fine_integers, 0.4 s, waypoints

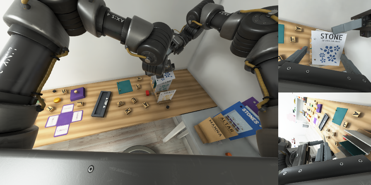R 610 -115 1092, -35 72 -60, 63 -29 -72, 2. L 536 -107 1057, 64 -30 -71, -3 -93 36, 110. Base. Camera 125 2 1402, 60 2 -80, 3 -100 0
60984,-11528,109217,-19938,-9739,32,168,53637,-10719,105750,26162,1293,9503,11000,0,0,0

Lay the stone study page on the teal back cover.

60977,-11533,109225,-19920,-9894,-8,0,53303,-11880,105411,25617,3148,9056,11000,33,0,4
